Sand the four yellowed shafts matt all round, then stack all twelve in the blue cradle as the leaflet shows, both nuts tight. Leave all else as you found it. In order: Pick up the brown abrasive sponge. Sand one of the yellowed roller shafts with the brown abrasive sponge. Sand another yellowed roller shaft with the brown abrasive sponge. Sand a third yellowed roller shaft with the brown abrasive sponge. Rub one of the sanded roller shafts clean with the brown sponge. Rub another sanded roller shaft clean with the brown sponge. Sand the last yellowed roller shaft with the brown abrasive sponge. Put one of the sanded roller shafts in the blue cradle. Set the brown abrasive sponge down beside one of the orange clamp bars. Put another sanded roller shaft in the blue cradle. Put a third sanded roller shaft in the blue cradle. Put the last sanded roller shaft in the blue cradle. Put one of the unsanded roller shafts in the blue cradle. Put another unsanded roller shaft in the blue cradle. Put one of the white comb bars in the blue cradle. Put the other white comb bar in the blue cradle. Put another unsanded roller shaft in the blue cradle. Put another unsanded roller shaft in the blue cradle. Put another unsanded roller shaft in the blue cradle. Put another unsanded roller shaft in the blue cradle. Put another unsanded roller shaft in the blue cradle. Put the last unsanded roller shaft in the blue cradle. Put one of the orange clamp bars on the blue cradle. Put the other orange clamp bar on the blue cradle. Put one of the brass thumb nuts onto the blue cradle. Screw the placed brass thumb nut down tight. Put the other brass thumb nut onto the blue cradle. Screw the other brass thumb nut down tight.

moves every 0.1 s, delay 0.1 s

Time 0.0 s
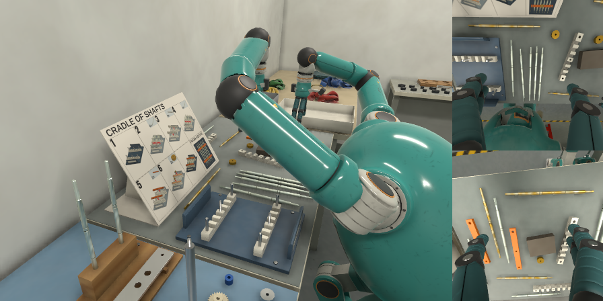C526 R575603532500600500459501409126t500425646i512574647m488574647e642571551 L522583470500600501541499591126t500575645i512426647m488426647e507546399

hold
R500498500 L500498500
R500493500e499497501 L501493500e499499502
R500486500e499491501 L501486500e498496503
R500481500e500485500 L501481500e499490503
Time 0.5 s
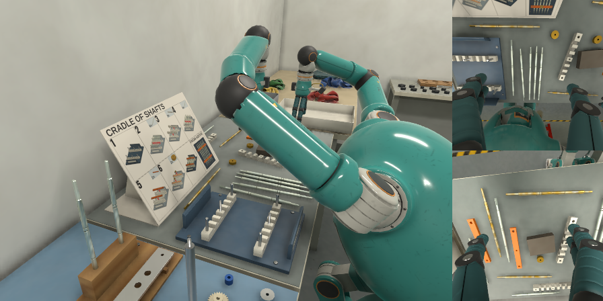C526 R575600532500600500459500409126t500425646i512574647m488574647e642569551 L522580470500600501541499591126t500575645i512426647m488426647e507545400

R501477500e499481500 L500477500500500501500e501486503
R501472500501500500500e498479499 L500472500e503482503
R500472500e499478499 L500473500e504481502
R500478499e501479498 L500479499500500500500e503483500
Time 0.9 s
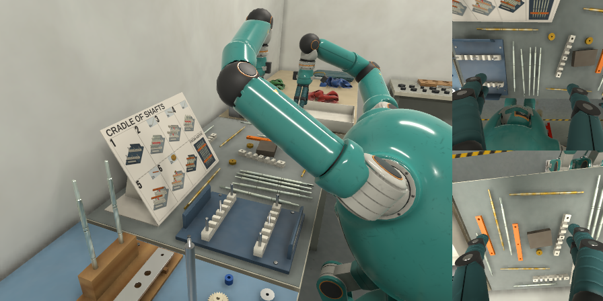C526 R576588532500600501459501409126t500425646i512574647m488574647e641560551 L522568469499600501541500591126t500575645i512426647m488426647e508538401

R500482500500500500500e502481498 L500481500e502484500
R500483500e502481499 L500482500e502484500
R500480500500500501500e503479498 L501480500e503482500
R500479500e503477498 L501479500e503481500
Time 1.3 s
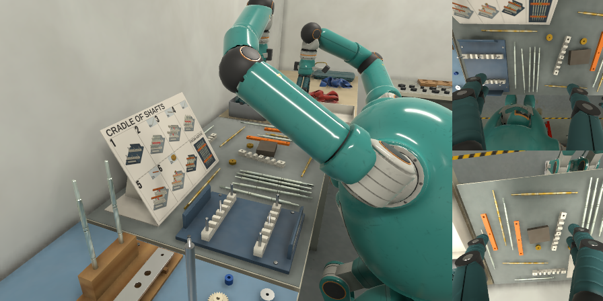C526 R576580532499600501459501409126t500425646i512574647m488574647e642551550 L522560469499600501541499591126t500575645i512426647m488426647e509531401

R500479500e503475497 L501478500e504480500
R500479500e504474497 L500479500e504480499
R501479500e504474496 L500479500e504480499
R500478500e504473496 L500479500e505480498
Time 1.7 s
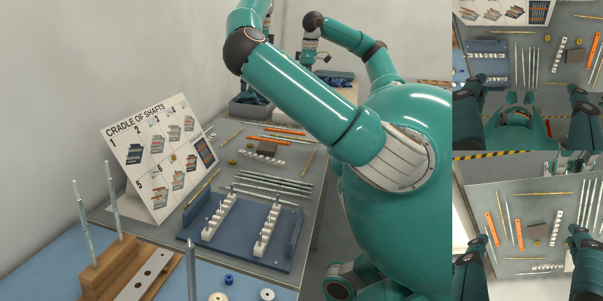C526 R576571532499600501459501409126t500425646i512574647m488574647e643540549 L523550469499600501541499591126t500575645i512426647m488426647e511522401

R500480500e505472495 L500480500e505480498
R500481500e506470494 L500481500e506480498
R500484501e507467493 L499485501e506482498
R499490501e507468492 L498491501e504486498
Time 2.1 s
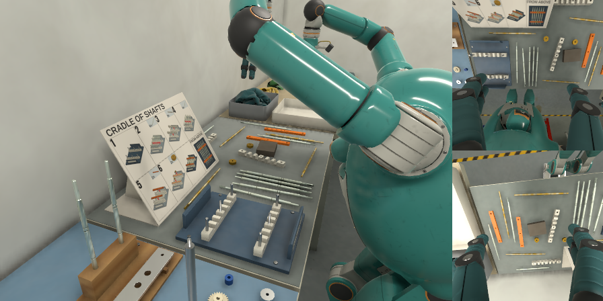C526 R576562532500600501459501409126t500425646i512574647m488574647e645527546 L522542469499600501541500591126t500575645i512426647m488426647e514513401

R499497501500500499500e504481495 L498499501500500499500
R499502501e500494498 L498503501
hold
hold
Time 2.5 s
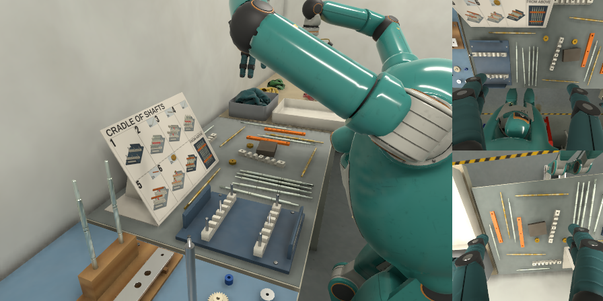C526 R575563532501600500459501409126t500425646i512574647m488574647e646521545 L521542470500600501541499591126t500575645i512426647m488426647e514512401

hold
R501490499e501500500 L486498490503500507500e497488481
R500481500e498493497 L468498480505500513500e495480462
R500467499 L456494472505500512500e492486458
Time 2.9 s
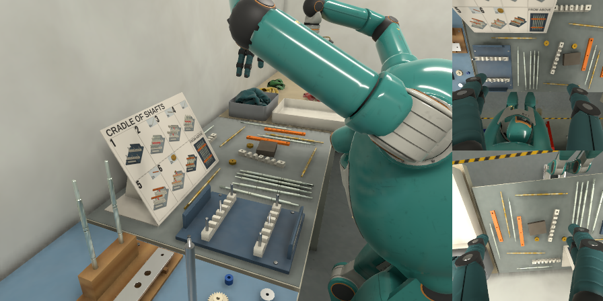C526 R576560533501600500459500409126t500425646i512574647m488574647e646521545 L517542467493600503541500591126t500575645i512426647m488426647e513510398

R500458499 L450491470504500508500e490496463
R500465500 L447491470503500506500e490502465
R499476500 L447489470503500507500
R500490500 L447492470503500507500
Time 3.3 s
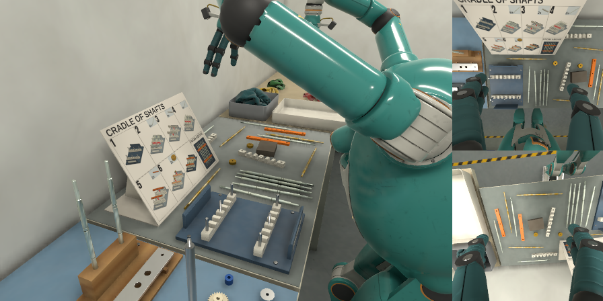C526 R575544532501600500459501409126t500425646i512574647m488574647e643515542 L492538453480597510541500591126t500575645i512426647m488426647e509508377

L447489470503500507500
L447490469503500507500
L447490470503500507500
L449490471503500507500
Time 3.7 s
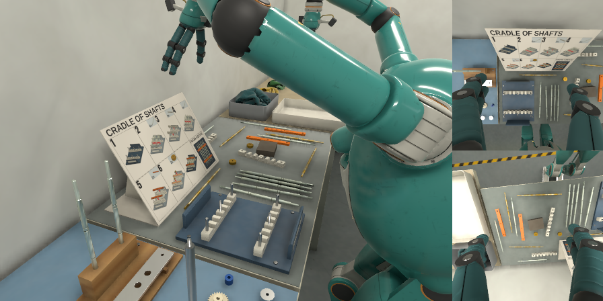C526 R575543532501600501459501409126t500425646i512574647m488574647e643514542 L469534439470594514541499591126t500575645i512426647m488426647e507510366

L454491473502500507500
L465493480502500505500
L478496488501500503500
L490498495
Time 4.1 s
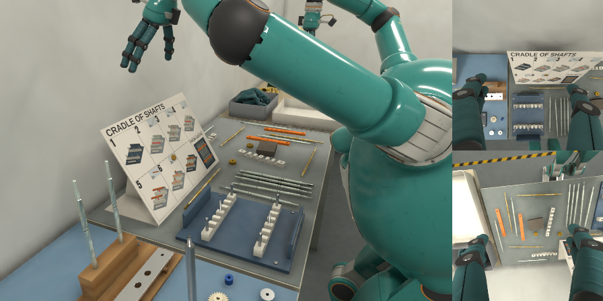C526 R575543532501600501459501409126t500425646i512574647m488574647e643514542 L453531430464592517541500591126t500575645i512426647m488426647e506511362

L498499499
L500499500500499501500
hold
hold
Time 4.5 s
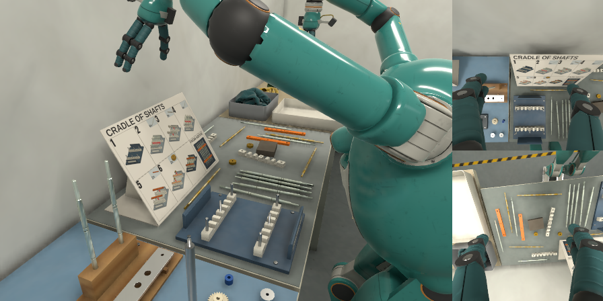C526 R575543532501600501459501409126t500425646i512574647m488574647e643514542 L452531430463591516541500591126t500575645i512426647m488426647e506511362

hold
R500499500500501501500
R500499501500502501500
R500499503499504501500
R500500504499506502500
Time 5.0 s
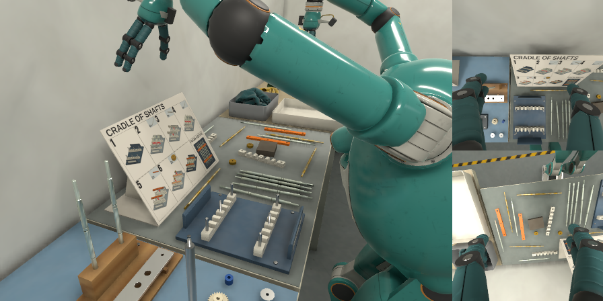C526 R575543533500600500456500410126t500425646i512574647m488574647e643514542 L452531430463591516541500591126t500575645i512426647m488426647e506511362

R500500506498507503500
R501499507498509503500
R500499508497511503500e506502500
R499500509497513504500e507504501
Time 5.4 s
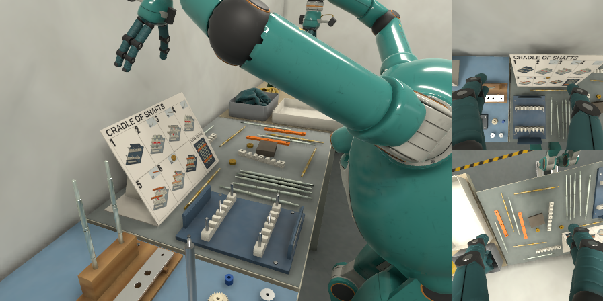C526 R575543536495600497444495417126t500425646i512574647m488574647e645516543 L452531430463591516541500591126t500575645i512426647m488426647e506511362

R499499511497514505500e506507503
R499501512495516504500e506510504
R498501512494517505500e505509503
R497502513494518505500
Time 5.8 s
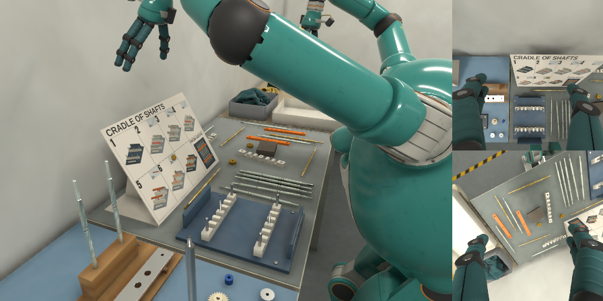C526 R574543540487599492427485433126t500425646i512574647m488574647e648520544 L452531430463591516541500591126t500575645i512426647m488426647e506511362

R495502513493519505500
R494504514492520505500
R493504514491520504500
R491505513490521504500e497516508
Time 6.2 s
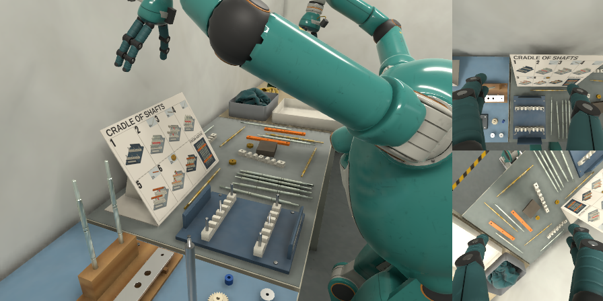C526 R571544546477596486413473460126t500425646i512574647m488574647e649525546 L452531430463591516541500591126t500575645i512426647m488426647e506511362

R489506512489521504500e495519509
R483508512487524504500e492521510
R481510510486523502500e491518508 L500500500
R480509508486521501500e487517508
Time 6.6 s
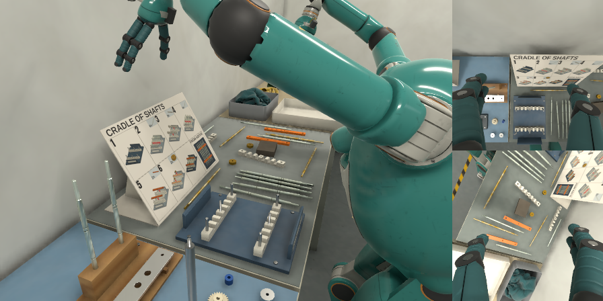C526 R565547550467592477406465495126t500425646i512574647m488574647e646532550 L452531430463591516541500591126t500575645i512426647m488426647e506511362

R477510506485521500500e484516508
R474510503485521498500
R472511500486520496500
R469510497486520496500e476510506
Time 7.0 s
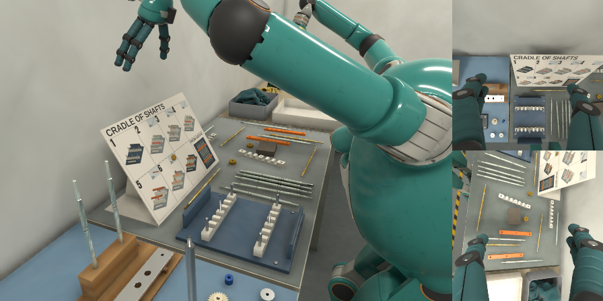C526 R554552551462587469409472531126t500425646i512574647m488574647e638539553 L452531430463591516541500591126t500575645i512426647m488426647e506511362

R466509494486520495500e475505504
R466507492487519494500e472501503
R465507489488518492500e470500501 Le500501500
R464502486490518492500e471495499
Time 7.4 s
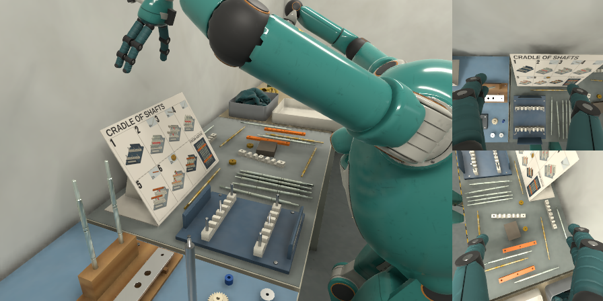C526 R539555548462584463420490560126t500425646i512574647m488574647e625541554 L452531430463591516541500591126t500575645i512426647m488426647e506512362

R464501484492518492500e469493498
R465503482493518491500e470491496
R466500481494518490500e469489494
R467494481496518491500e471482491
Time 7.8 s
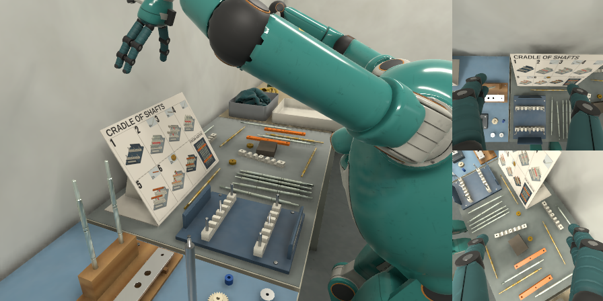C526 R523555540464586464439508579126t500425646i512574647m488574647e612536552 L452530430462591517541500591126t500575645i512426647m488426647e507510362

R469499481497518491500e470485491
R472492482499519492500e475480489
R475496483500519492500e476480488
R476486484502519494500e479473485
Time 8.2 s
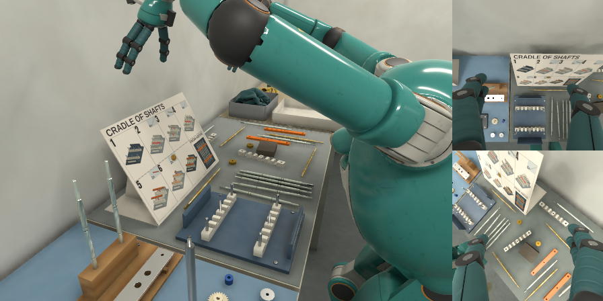C526 R511553532467590471465516592126t500425646i512574647m488574647e600528547 L452530430462591517541500591126t500575645i512426647m488426647e506511362

R480491486503519494500e480476485
R481487489504519496500e484477485
R483486491504518497500e487476484 Le501500499
R486485493504517498500e489476483
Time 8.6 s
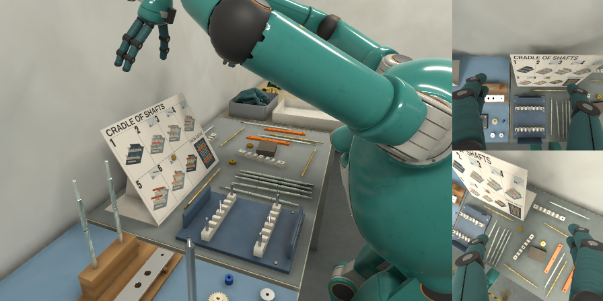C526 R502548527468594485493513599126t500425646i512574647m488574647e592518540 L452531430462591517541500591126t500575645i512426647m488426647e507510361

R488484494505517500500e492477484
R490481496505516501500e494477484
R492482498505515501500e494481485
R493485499504514502500e495482486
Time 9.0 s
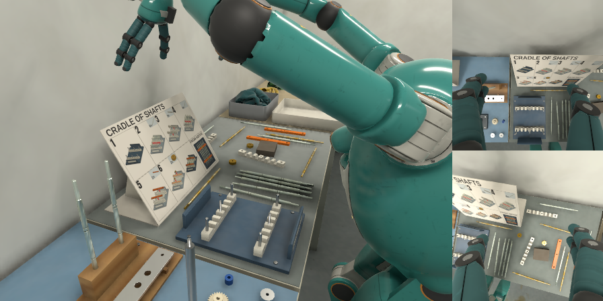C526 R498541525466594500517506598126t500425646i512574647m488574647e589509533 L452531430463591516541500591126t500575645i512426647m488426647e506511362

R494483500504513502500e500482486
R496484500504511502500e498486488
R497486500503509502500e499489490
R498489501503508503500e502490493
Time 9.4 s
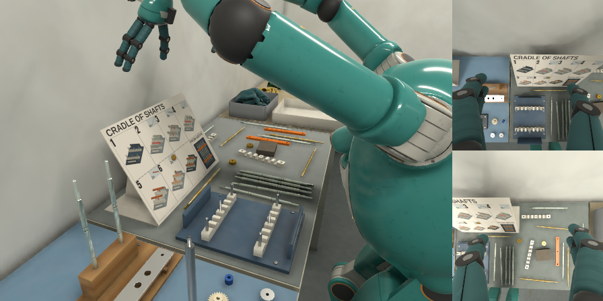C526 R496535525464593511534502594126t500425646i512574647m488574647e588502528 L452531430463591516541500591126t500575645i512426647m488426647e506511362

R498490501502507502500e501492493
R499493500502505501500e500494494
R499496500e500496496
R500498500
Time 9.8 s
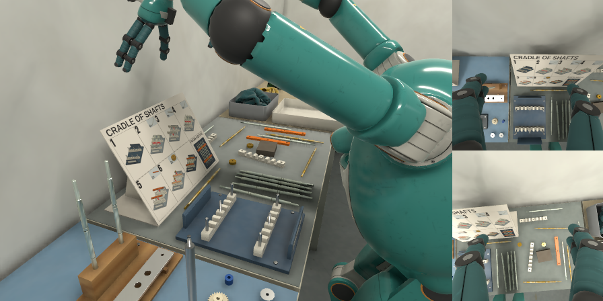C526 R495531526463592517541500591126t500425646i512574647m488574647e588499525 L452531430463591516541500591126t500575645i512426647m488426647e506511362

R500499500500500501500
hold
hold
hold
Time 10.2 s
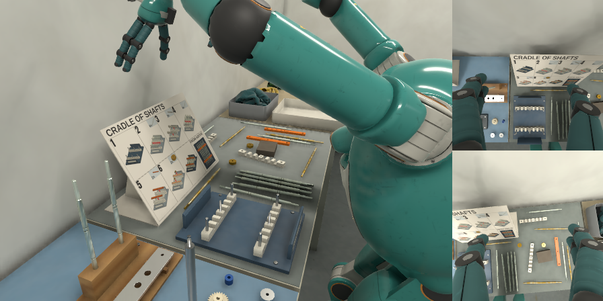C526 R495531526463591517541500591126t500425646i512574647m488574647e589499525 L452531430463591516541500591126t500575645i512426647m488426647e506511362

B500498500
B502494501
B504488501
B505482502
B506476503
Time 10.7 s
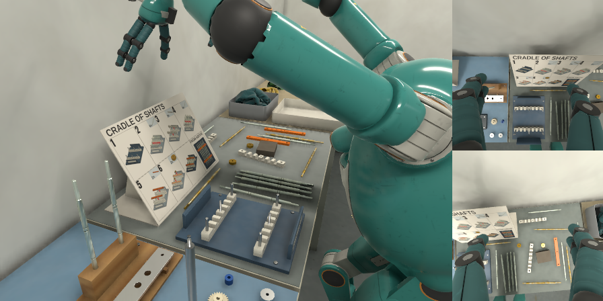C526 R495531529463591517541500591126t500425646i512574647m488574647e589499530 L453531432463591517540500591126t500575645i512426647m488426647e507511366

B507472503
B508469503
B509466503
B510465504
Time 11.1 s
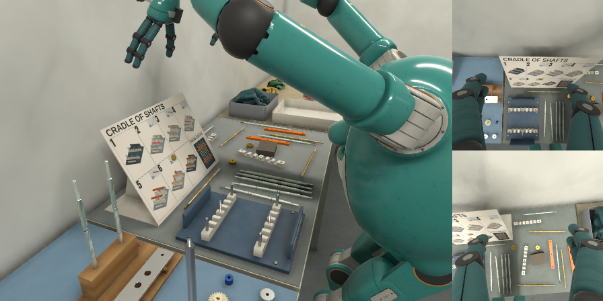C526 R497531541462591516540500592126t500425646i512574647m488574647e590499543 L455531444462591516540500592126t500575645i512426647m488426647e510511378

B510465504
B509466504
B509468504
B508470503
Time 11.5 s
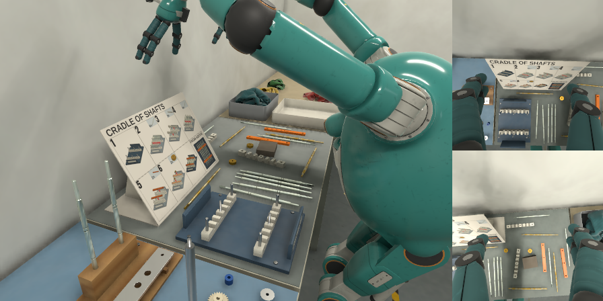C526 R497531555462591516539500592126t500425646i512574647m488574647e591499558 L457531458462591516539500592126t500575645i512426647m488426647e513511393

B507474503
B505479502
B504485502
B503491501
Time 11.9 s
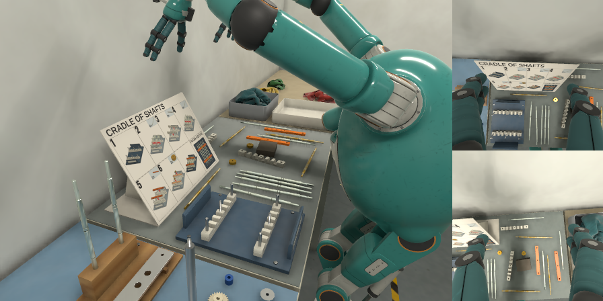C526 R498531565462591515538500592126t500425646i512574647m488574647e591499566 L458531467462591515538500593126t500575645i512426647m488426647e514511400

hold
hold
hold
hold
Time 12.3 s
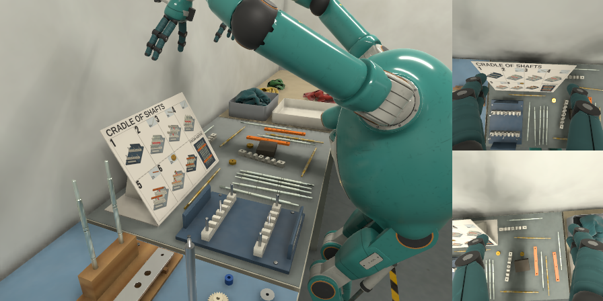C526 R498531566462591515538500593126t500425646i512574647m488574647e591499569 L458531469462591515538500593126t500575645i512426647m488426647e515511402

hold
hold
hold
hold
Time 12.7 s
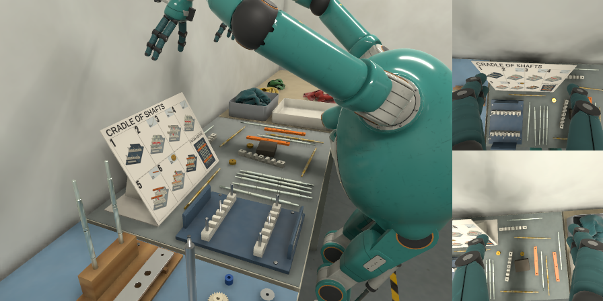C526 R498531566462591516538500593126t500425646i512574647m488574647e591499569 L458531469462591515538500593126t500575645i512426647m488426647e515511402

hold
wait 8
Rt500505500i500495500m500495500 L505505504500500499500t500495500i500505500m500505500
Rt500512500i500488500m500488500 L512513509
L521524516499499497500t500495500i500505500m500505500
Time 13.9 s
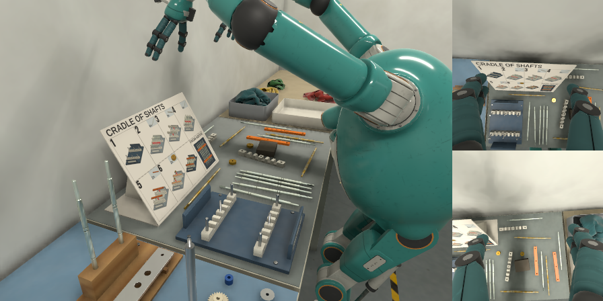C526 R498531566462591516538500593126t500428646i512571647m488571647e591499569 L460532470463592515538500593126t500573646i512429647m488429647e514512402

Rt500510499i500489499m500489499 L529532522498498496500t500496500i500504500m500504500
Rt500507500i500489500m500489500 L535537526498499495500t500496500i500505500m500505500
Rt500506500i500489500m500489500 L537539527499499495500
Rt500506500i500488500m500488500 L537540527499499494500t500501500i500499500m500499500
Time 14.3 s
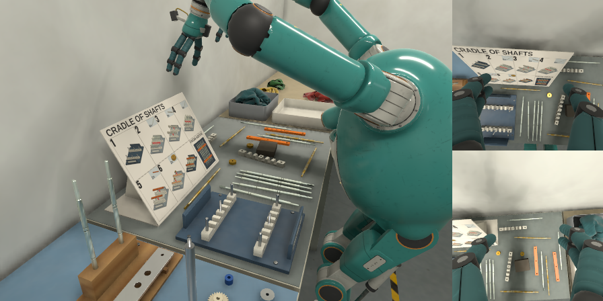C526 R498531566462591515538500593101t500439646i512558647m488558647e591499569 L471544478467593513536500593117t500568646i512434647m488434647e513514404

Rt500506500i500489499m500489499 L537540528498499494500t500494502i500504501m500504501
Rt500507500i500488494m500488494 L537540528498498494500t500499500i500500499m500500499
Rt500508500i500488489m500488489 L537540528499498495500t500495501i500505501m500505501
Rt500509499i500487485m500487485 L537540528499499495500t500489501i500510501m500510501e498511526
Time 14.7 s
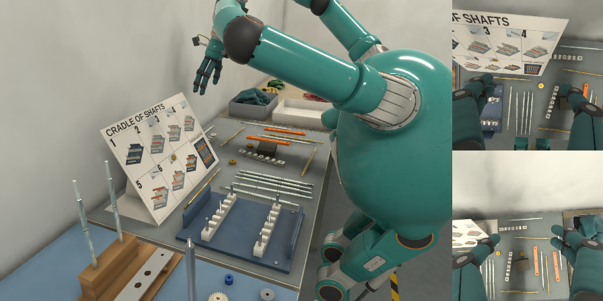C526 R498531566462591516538500593077t500448646i512541644m488541644e591499569 L489564492475596509533499594110t500564647i512437647m488437647e510521414

Rt500509496i500489489m500489489 L537540528498499495500t500501499i500499500m500499500
Rt500509492i500490494m500490494 L538540528499499494500
Rt500509489i500490498m500490498 L537541528499499494500
Rt500512487i500489499m500489499 L537540528498499495500
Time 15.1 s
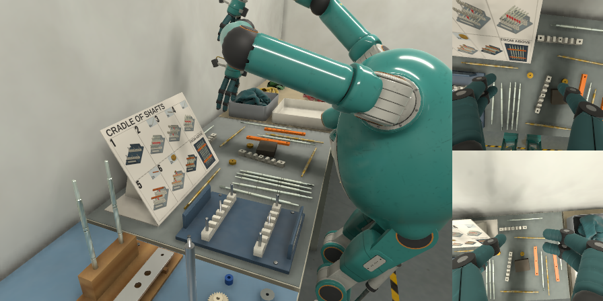C526 R498531566462591516538500593051t500459641i512528631m488528631e591499569 L506582504483598507532499595108t500563646i512438647m488438647e510528428

Rt500511491i500494500m500494500 L537539528498498495500
Rt500509495i500495500m500495500 L537540528499498495500
Rt500506498 L537540528499499495500
Rt500505500 L537540528499499495500
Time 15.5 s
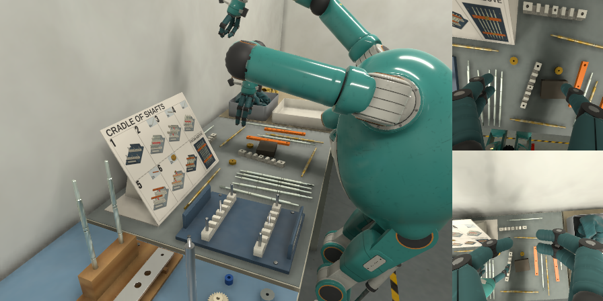C526 R498531566462591516538500593031t500472630i512519631m488519631e591499569 L522599517490599504529499596111t500565646i512437647m488437647e513537444

Rt500508500 L537540528498498495500
Rt500505499i500498499m500498499 L536538527498499495500
Rt500503500i500499500m500499500 L533534524499499496500
Rt500502499i500498499m500498499 L525526518500499497500
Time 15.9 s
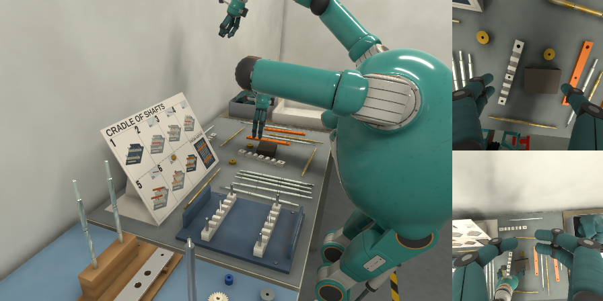C526 R498531566462591516538500593022t500479629i512518630m488518630e591499569 L538616529498600500528501596111t500565646i512437647m488437647e521548459

Rt500505498i500495498m500495498 L515517512500499498500
Rt500501500i500499500m500499500 L507508505
Rt500501501i500502501m500502501
hold
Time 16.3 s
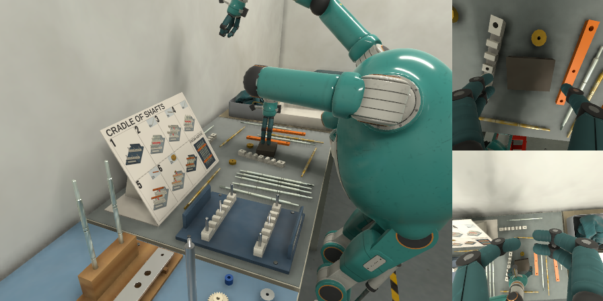C526 R498531566462591516538500593016t500481628i512515630m488515630e591499569 L544623533500600500526500596111t500565646i512437647m488437647e524552462

hold
hold
L499504501
L499509501
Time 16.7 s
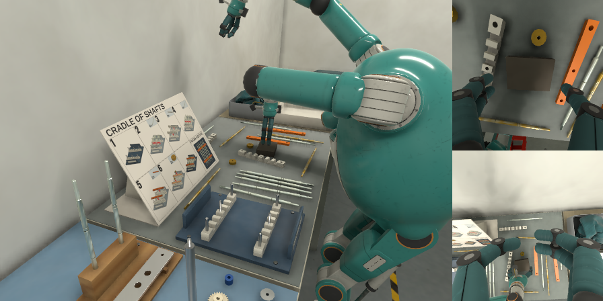C526 R498531566462591516538500593020t500481629i512518631m488518631e591499569 L544623533500600500526500596111t500565646i512437647m488437647e524552462

L500518501500501500500
L500524502
L499525502
L499520502
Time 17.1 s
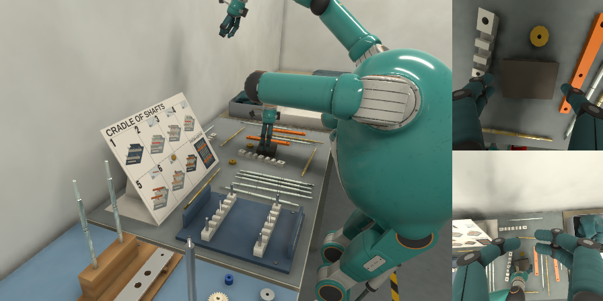C526 R498531566462591516538500593020t500481629i512518631m488518631e591499569 L543632534500600500527500596111t500565646i512437647m488437647e526557463

L500515500
L500510500
hold
hold
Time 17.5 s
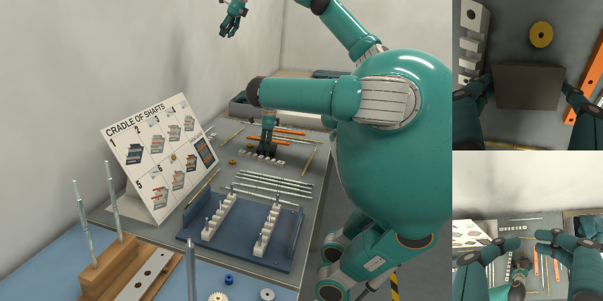C526 R498531566462591516538500593020t500481629i512518631m488518631e591499569 L543637534500600500527500596111t500565646i512437647m488437647e526560464

L500500500t500495500i500503500m500503500
Lt500488500i500511500m500511500
Lt500488500
Lt500491500i500511500m500511500
Li500511500m500511500
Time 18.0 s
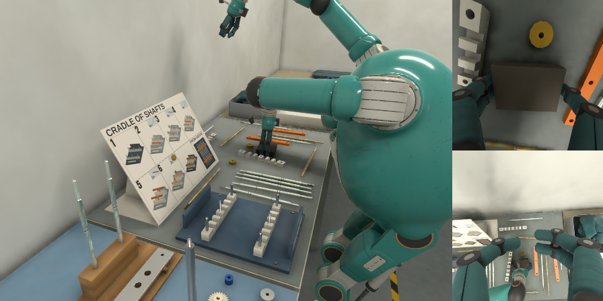C526 R498531566462591516538500593020t500481629i512518631m488518631e591499569 L543637534500600500527500596093t500555646i512445647m488445647e526560464

Lt500495500i500510500m500510500
Lt500493500i500504500m500504500
Lt500502500i500504500m500504500
Lt500496501i500505500m500505500
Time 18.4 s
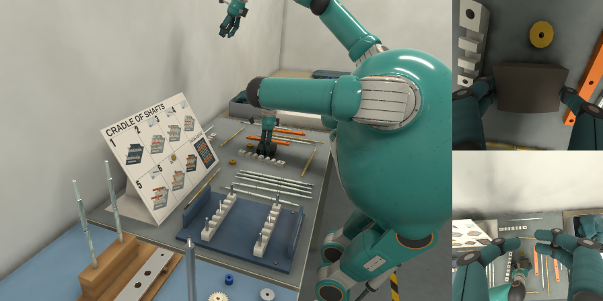C526 R498531566462591515538500593020t500481629i512518631m488518631e591499569 L543637534500600500527500596085t500553645i512451647m488451647e526560464

Lt500480500i500517499m500517499
Lt500463496i500528497m500528497
Lt500460492i500530495m500530495
Lt500471492
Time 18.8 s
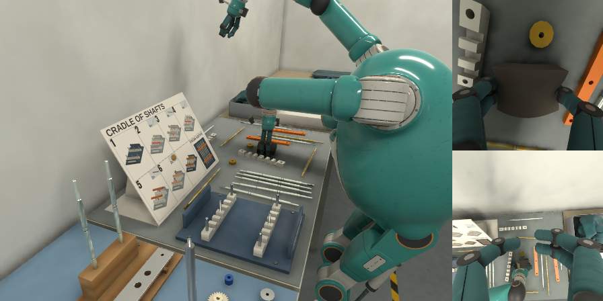C526 R498531566462591515538500593020t500481629i512518631m488518631e591499569 L543637534500600500527500596052t500535645i512466646m488466646e526560464

Lt500481494i500520496m500520496
Lt500494499i500512499m500512499
Lt500502503i500505501m500505501
Li500501502m500501502
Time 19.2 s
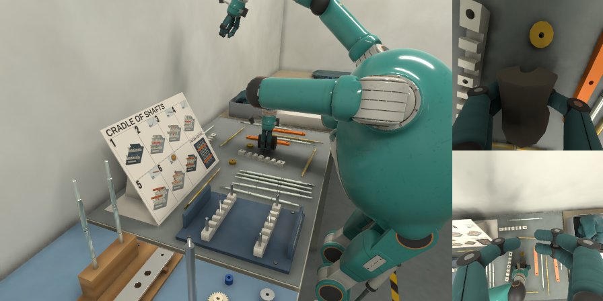C526 R498531566462591516538500593020t500481629i512518631m488518631e591499569 L543637534500600500527500596012t500515640i512486643m488486643e526560464

Lt500504503i500499502m500500502
R500503500500499499500 L500499500t500503502i500499502m500499502
R500510499501496498500 L500496500t500502502
R500522498503491496500 L500491500t500501501
